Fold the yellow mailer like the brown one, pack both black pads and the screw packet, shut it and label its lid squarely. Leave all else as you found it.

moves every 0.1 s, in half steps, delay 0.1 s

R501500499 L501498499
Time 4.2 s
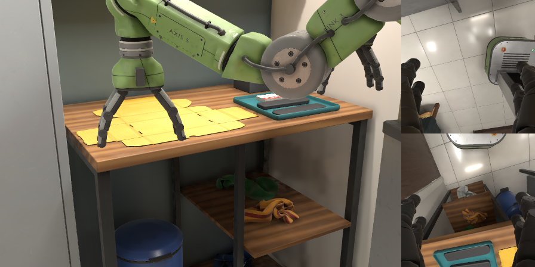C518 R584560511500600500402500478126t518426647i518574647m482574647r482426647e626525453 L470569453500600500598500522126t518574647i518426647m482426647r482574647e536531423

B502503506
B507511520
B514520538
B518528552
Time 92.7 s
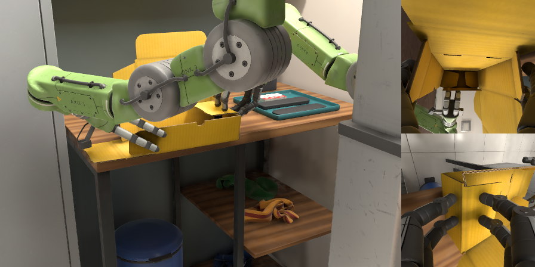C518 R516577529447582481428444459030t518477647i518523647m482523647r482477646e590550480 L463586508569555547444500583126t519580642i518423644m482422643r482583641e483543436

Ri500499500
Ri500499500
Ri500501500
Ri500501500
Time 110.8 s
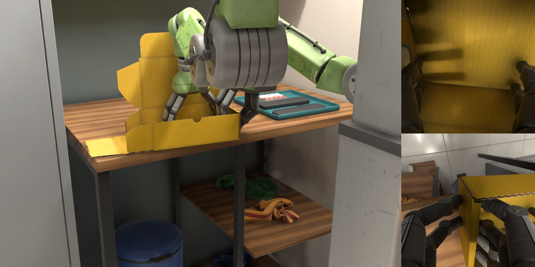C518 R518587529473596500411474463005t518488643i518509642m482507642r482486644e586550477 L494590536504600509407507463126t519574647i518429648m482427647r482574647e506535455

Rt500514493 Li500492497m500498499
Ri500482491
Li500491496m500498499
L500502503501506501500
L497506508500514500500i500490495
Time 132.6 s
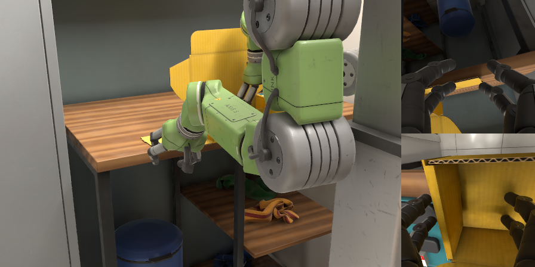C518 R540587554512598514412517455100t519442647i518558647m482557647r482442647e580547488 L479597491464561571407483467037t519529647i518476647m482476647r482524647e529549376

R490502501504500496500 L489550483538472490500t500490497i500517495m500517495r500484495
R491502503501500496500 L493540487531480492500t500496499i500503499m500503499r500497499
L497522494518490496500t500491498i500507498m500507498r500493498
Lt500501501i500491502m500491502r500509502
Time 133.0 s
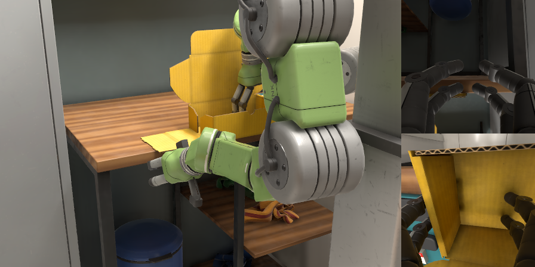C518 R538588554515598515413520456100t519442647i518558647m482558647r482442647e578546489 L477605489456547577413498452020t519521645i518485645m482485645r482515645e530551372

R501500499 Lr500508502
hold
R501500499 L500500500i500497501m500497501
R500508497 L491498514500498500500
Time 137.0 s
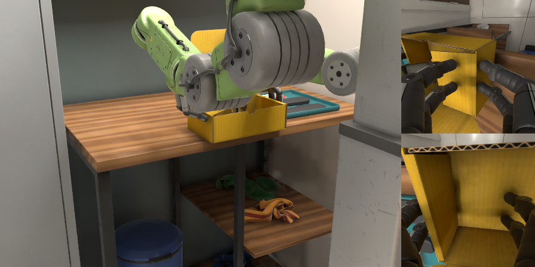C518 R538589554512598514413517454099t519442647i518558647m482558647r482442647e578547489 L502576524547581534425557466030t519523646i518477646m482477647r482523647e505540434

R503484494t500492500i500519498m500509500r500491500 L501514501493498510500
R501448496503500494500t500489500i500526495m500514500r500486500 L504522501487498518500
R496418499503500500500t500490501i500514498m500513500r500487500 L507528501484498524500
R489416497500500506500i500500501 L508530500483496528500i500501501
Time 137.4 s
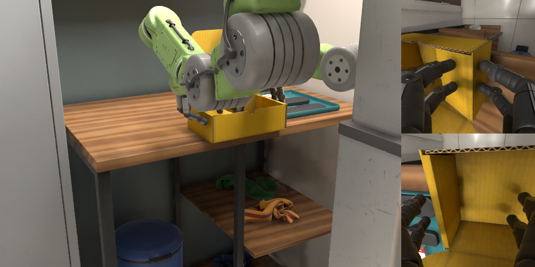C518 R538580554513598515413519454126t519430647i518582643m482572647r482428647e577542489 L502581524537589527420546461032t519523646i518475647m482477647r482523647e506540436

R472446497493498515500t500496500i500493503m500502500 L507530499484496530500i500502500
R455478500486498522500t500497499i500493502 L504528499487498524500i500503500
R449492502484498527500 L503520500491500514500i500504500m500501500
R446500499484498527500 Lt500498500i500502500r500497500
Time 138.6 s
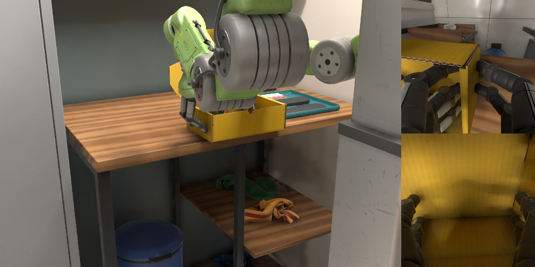C518 R515589549491600503413493452126t519426646i518573647m482574647r482426647e573541492 L501586523519596520414526456015t519516644i518485644m482486644r482515644e508541437

L499498496m500526487
L499502496
L500504497
L501504499
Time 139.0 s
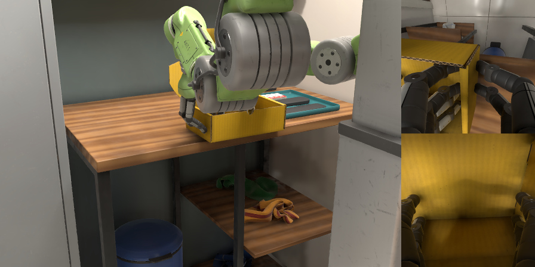C518 R515589549491600503413493452126t519426646i518574646m482574647r482426647e573541491 L501586522518596521414526457015t519516644i518485644m482486644r482515644e509541436

L501504499
hold
hold
hold
R494500494
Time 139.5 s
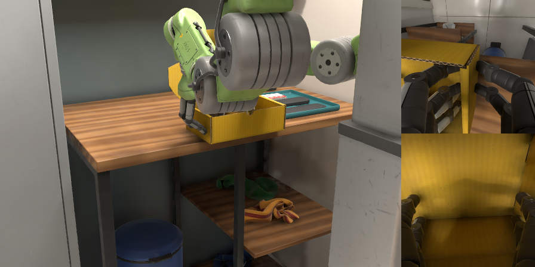C518 R515589549491600503413493452126t519426646i518574646m482574647r482426647e573541491 L501587522518596521414526457015t519516644i518485644m482486644r482515644e509542436

R487502490
R485502487500502500500
R483502486
R482504484i500504499m500503499
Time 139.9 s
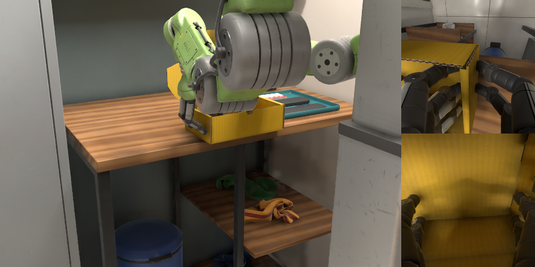C518 R513589547491600503412493452126t519426646i518569648m482571648r482426647e572541491 L501587522518596521414525456015t519516644i518485644m482487644r482516645e509542436

R483506483i500507498m500505498 Li500526487m500523488r500469484
R487508487500500500500i500510497m500507497 L504498501
Ri500511496m500507497 Li500522490m500519490r500468483
Rm500505498 Li500517492m500516492r500472484
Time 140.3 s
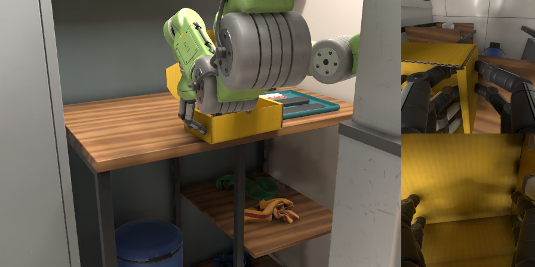C518 R510590545490599503412493453126t519426646i518570648m482573647r482426647e571541491 L501587522518596521414525456005t519511643i518491642m482493641r482513644e509542436

Ri500509496m500504498
Ri500509496m500504498 Li500519491
R497500497500498500500i500510496
R494502503500490500500
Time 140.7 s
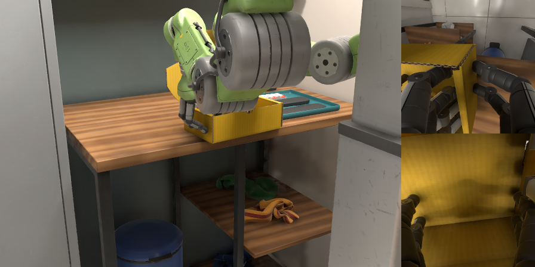C518 R510590545491600503412493453126t519426646i518571648m482574646r482426647e571541491 L501587522517596521414525456005t519511643i518490643m482492642r482513644e509542436

R493506507500486500500i500510496
R494512506m500503499
R497516500501498501500i500509496 Lt500491495i500513494m500510495r500480490
Rt499501501 Lt500498499i500503499m500503499r500495498
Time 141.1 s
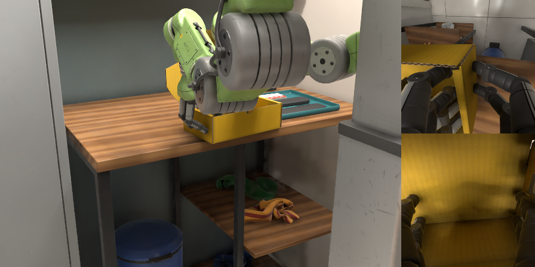C518 R509591547491600502416493447126t519425646i518574647m482574646r482426647e570541492 L500587522517596521414525456005t519511643i518490643m482492642r482513644e509542436

Rt499502501 Lt500501500i500499500m500499500r500501500
Rt499502501 Lt500501500i500499500r500501500
L501494501501500496500i500499500m500498500
Rt499502501i500509495 L500486500506498486500m500499500
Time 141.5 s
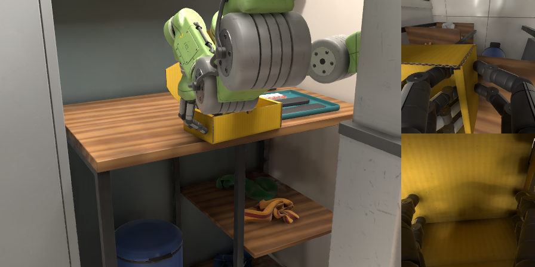C518 R510591547491600503416494447126t519425646i518574647m482575646r482426647e569541492 L501587522518596521414526456009t519514643i518489643m482491642r482517645e508542436

L499478499510496473500t499507503i500497503m500495505r500504502
Rt498503501 L497474500512494469500i500498503
Ri500509496 L496476499512494469500m500498503
R500512497m500502500 L493480496513498468500i500503501m500503501
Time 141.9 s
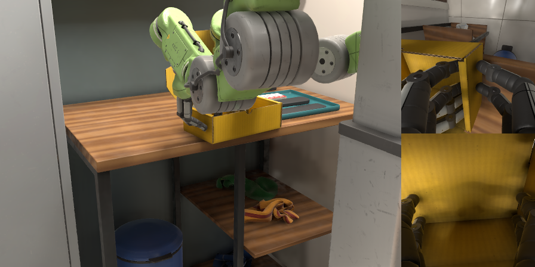C518 R510591547492600503415495447126t519425646i518574646m482575646r482426647e569541492 L501582522535589529422544456018t518520646i518486646m482486646r482521646e506541434

L492480494516502468500i500504500m500505500
Rm500501500 L489482494516502470500i500504500m500505500
L490486496514502475500i500505500m500505500
Rt499503501i500508497 L494492497509500486500i500499500m500505500
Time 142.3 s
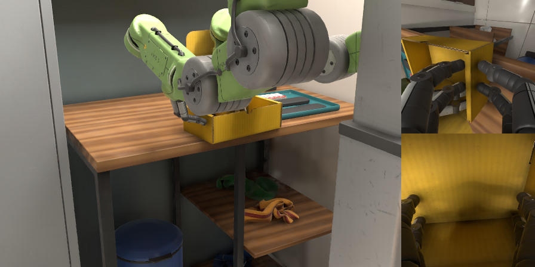C518 R510591547492600503415495447126t518426646i518575646m482575647r482426647e569541492 L499577521554575537435566462015t518521646i518489647m482491647r482521647e504541432

Rm500500499 L497498497t500494498i500509496m500509496r500490497
Lt500483494i500522488m500522487r500476490
Rt499503502m500499500 L499502499t500485494i500520489m500519488r500478491
L497504497t500494497i500513493m500513492r500487495
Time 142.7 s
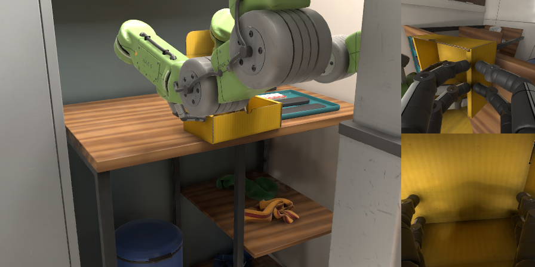C518 R510591547492600503415495447126t518426646i518575647m482575646r482426647e569541492 L499577521557572540438569464000t518510643i518496644m482498644r482513644e504541432

Lt500497499i500514493m500514492r500486495
Rt499503501i500507496 L497508497497502506500t500496499i500515492m500516491r500485494
L497512497493502510500t500495498i500516491m500517490r500484493
Rt499504501 L497516497490500513500t500495498i500518490m500518489r500483493
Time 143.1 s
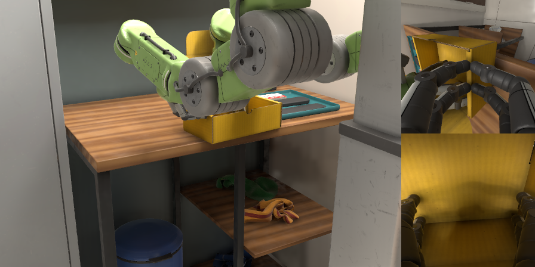C518 R510591547492600503415495447126t518425647i518574646m482574647r482426647e569541492 L499577521555574538436567463000t518508642i518495644m482497645r482512644e504541432

L499520499489500517500t500494497i500520489m500520488r500483492
L499524499486500522500i500521488m500522487r500483492
Ri500507497 L499526499481500527500t500494497i500522487m500523486r500482491
R499512499496498504500i500507498 L499528499481500527500t500495498i500521489m500521487r500484492
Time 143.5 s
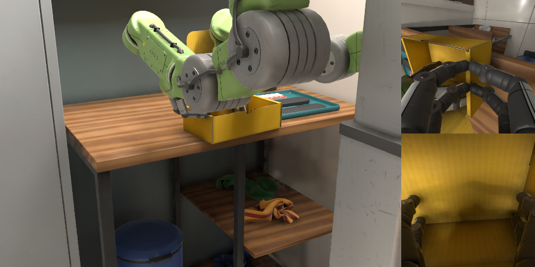C518 R510591547492600504415495447126t518426646i518574646m482574647r482426647e569541492 L499577521546582533429556458000t518507642i518495644m482496645r482510643e505539434

L497532497484500521500t501500500i500515493m500515492r500490496
Lt500504502i500509497m500509496r500497499
Lt500508503i500504500m500504499r500502501
Lt500506502m500504498
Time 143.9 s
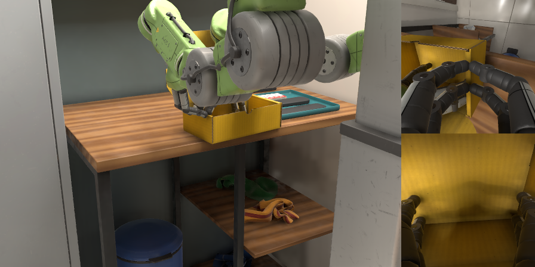C518 R510591547492600503416495446126t517426647i518575647m482574647r482426647e569541492 L499577521537589528424546454000t518510643i518494644m482496645r482509643e505538435

Rt501504501i500506497 Lm500505498
hold
R503500503 Li500506499
R511484509t501504502i500506497
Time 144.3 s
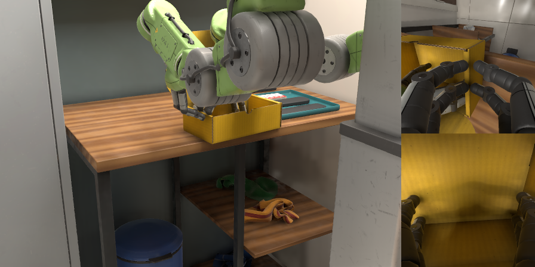C518 R510591547492600503416495446126t518426646i518575647m482574647r482426647e569541492 L499577521537589528424546455006t518514645i518492644m482494645r482511644e505538435

R518450516 L499524499494498506500
R525418520t500498500i500498501 L500514497493498510500
R532410524t500497499i500495502 L501504499493500510500t500501500i500502500m500503499r500502500
R539416526t500497499i500495502 L503494500493500510500t500505501i500493502m500492501r500507501
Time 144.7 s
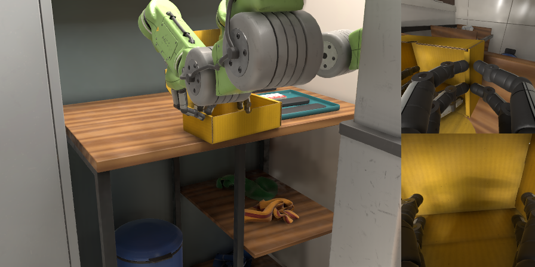C518 R515579550490599502416493446126t519428648i518579645m482574647r482426647e571535494 L498577521534590526423542453004t518514645i518494644m482495645r482511644e506537436

R530442516 L504488501493498513500t500509502i500484503m500483502r500511502
R513474504i500498501 L507486501490498518500t500508502i500483502m500482502r500510502
R504494499 L510488502487500521500
L510490502487500521500e508492523
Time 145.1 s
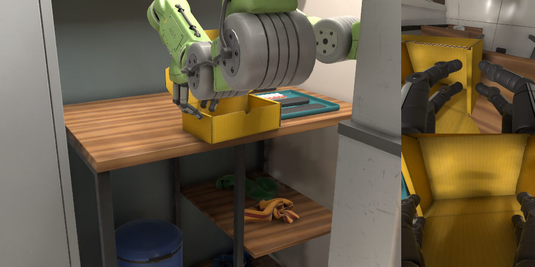C518 R519569553490599502416493446126t519426647i518575646m482574647r482426647e572531496 L499575522524595519419531450028t518523647i518479646m482480647r482522646e507534439

L506494503488498523500e510496521
L504498504490498527500r500501500
L504504504490498527500
L504510504491498525500
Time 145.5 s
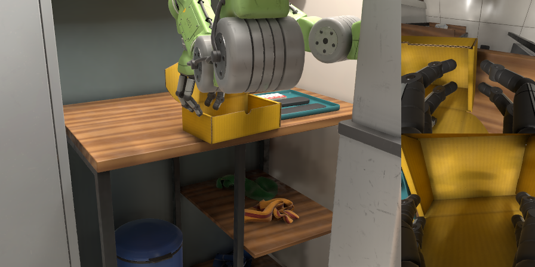C518 R519569553490600502416493446126t519426647i518574647m482574647r482426647e572531496 L500574522506599511416511447032t518524647i518476646m482476647r482523646e509534443

L503508503494500520500
hold
hold
hold
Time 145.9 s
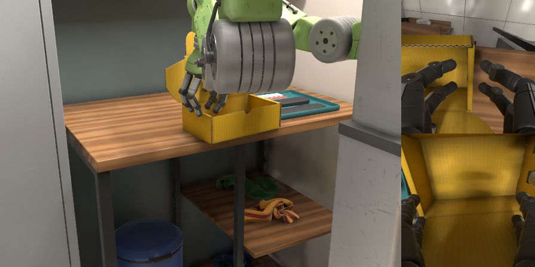C518 R519569553490600502416493446126t519426647i518574647m482574647r482426647e572531496 L500575523495600507415500447032t518524647i518476646m482476647r482524646e511534444

hold
L497530494500498500500
L494556494t500497500i500502500m500503500r500498500
L496542496t500494500i500505500m500506500r500495500
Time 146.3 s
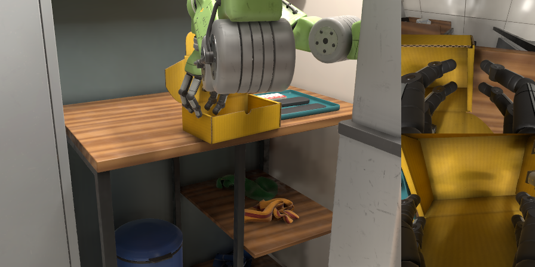C518 R519569553490600502416493446126t519426647i518574647m482574647r482426647e572531496 L499582522495600507416500446031t518523647i518476646m482477647r482524646e511537443

L499514499
Lt500494500i500505500m500506500r500495500
Lt500494500i500505500m500506500r500495500
Lt500494500i500505500m500506500r500495500
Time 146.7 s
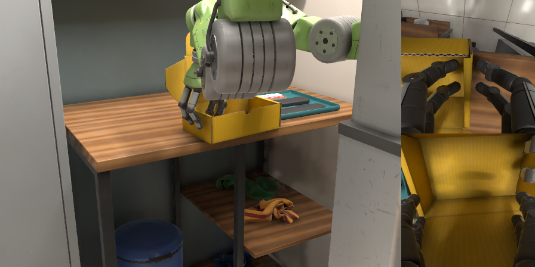C518 R519569553490600502416493446126t519426647i518574647m482574647r482426647e572531496 L499584523495600507416500446019t518516647i518481646m482483647r482518646e511538443

Lt500494500i500505500m500506500r500495500
Lt500494500i500505500m500506500r500495500
Lt500494500i500505500m500506500r500495500
Lt500500499i500505500m500501499r500495500
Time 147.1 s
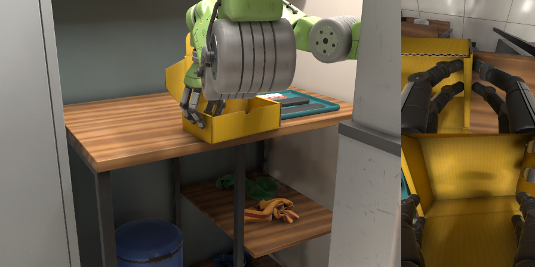C518 R519569553490600502416493446126t519426647i518574647m482574647r482426647e572531496 L499583523495600507416500446007t518510648i518487647m482488648r482512647e511538443

Lt500498499i500501500m500504499r500499500
L500500497t500487494i500515493m500517492r500486493
Lt500478489i500527485m500530484r500474485
Lt500473484i500536477m500538475r500465477
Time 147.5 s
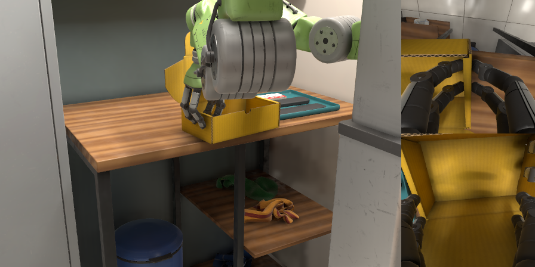C518 R519569553490600502416493446126t519426647i518574647m482574647r482426647e572531496 L499584522495600507416500446004t518508647i518488646m482490647r482510646e511538443

Lm500537476r500466479
Li500535478
hold
Lr500467479
hold
R507498499501498501500t500503500i500497500m500497500r500503500
R530494502503490500500t500508500i500492500m500491500r500509500
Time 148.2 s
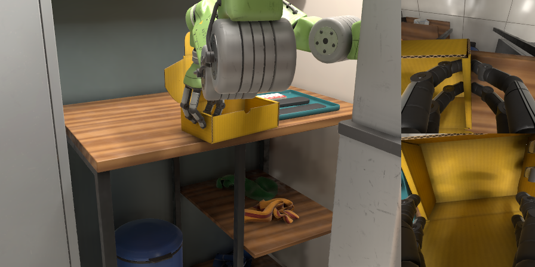C518 R519569553490600502416493446126t519426647i518574647m482574647r482426647e573531495 L499584522495600507416500446003t519508646i518489646m482491647r482510646e511538443

R557490503504480496500t500511500i500489500m500488500r500511500
R585486506506470494500t500510499i500489499m500489499r500510499
R603484511509462494500t500508499i500490499m500489499r500510499e548498481 Le500502503
R602484512509460494500t500506500i500489500m500488500r500511500e545496481
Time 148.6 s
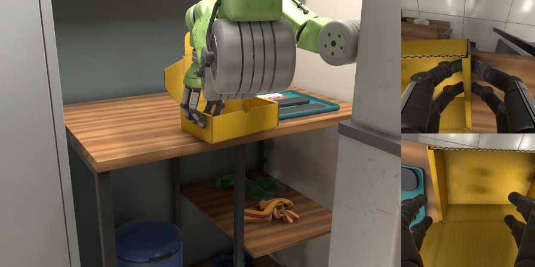C518 R534567555492600504427497432105t519439647i518560647m482560646r482439647e581532492 L499584522495600507416500446003t519508646i518489646m482491647r482510646e511538443

R588488515509464494500t500505500i500488500m500487500r500512500e537504486 L500498500
R549496527517466500500t500506500i500488500m500487500r500512500e521518493 L493500510e499498504
R509502541524468504500t500507500i500489500m500495500r500511500e507512499 L487500521500502500500e493500524
R483510548527468507500t500508500i500495500m500495500r500505500 L480500531500506500500
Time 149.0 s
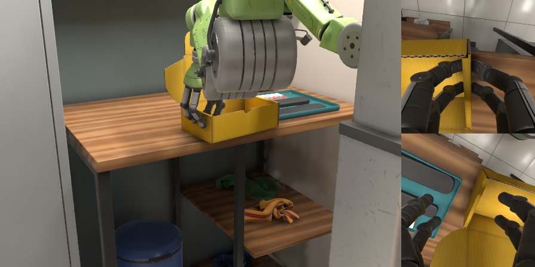C518 R548566561490598515450508414080t519448647i518544647m482544646r482455647e587534489 L497584525495600507415500447003t519508646i518489646m482491647r482510646e510538445

R474514548524468507500t500509500i500497500r500504500 L477500537500508500500
R498516538514462497500t500498500i500498500m500498500 L477500537500506500500
R529518530503456489500t500504500i500487499m500487499r500513499 L478502535501506501500
R546518522496454484500t500501500i500499500m500499500r500501500 L483502531501506501500
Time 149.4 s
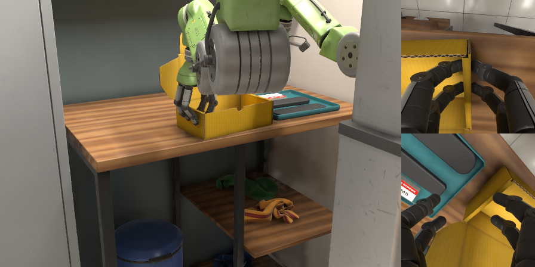C518 R547569570485597521473517405073t519452647i518541647m482541646r482459647e587538493 L493584532496600507413500451003t519508646i518489646m482491647r482510646e508536454

R552518519495454483500t500505500 L486502525500504500500
R556520518492452483500t500504500 L490502513
R558520519490452482500
R556518518490452484500 L500502497
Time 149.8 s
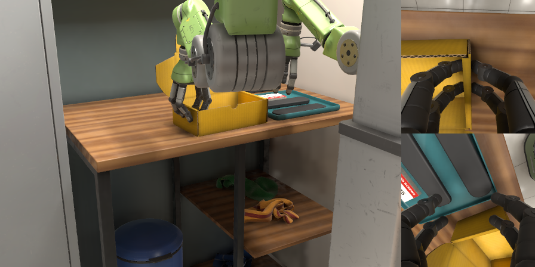C518 R559573574491599511510512401066t519458647i518540647m482540646r482460647e589537499 L490584537496600507412500453003t519508646i518489646m482491647r482510646e506535457

R552516516490454487500r500499500
R547514513489460489500
R537512512492468491500
R520506506496482496500
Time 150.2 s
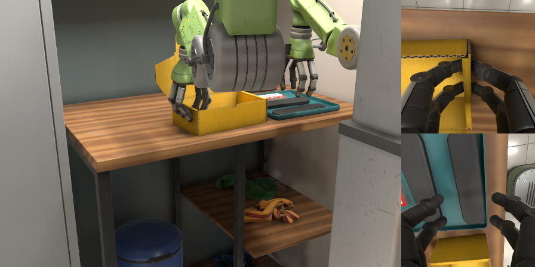C518 R571578578499600500544501410065t519459647i518540647m482540646r482459647e590536505 L490584537496600508412500453003t519508646i518489646m482491647r482510646e506535457

R508502500
hold
R497498497501500499500
hold
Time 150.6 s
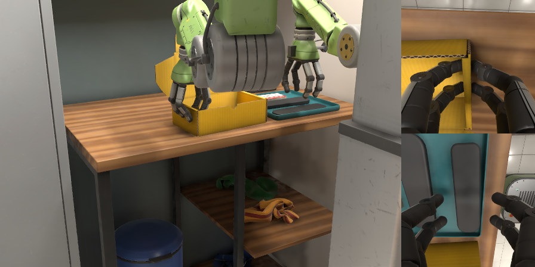C518 R572578578499600500547500412065t519459647i518540647m482540646r482459647e590536506 L490584537496600508412500453003t519508646i518489646m482491647r482510646e506535457

R499498501t500503500i500497500m500497500r500503500
R491502523500502500500i500495500m500495500r500505500
R484506547t500509498i500486498m500486498r500514498
R475510569500502500500t500502500i500497500m500497500r500503500
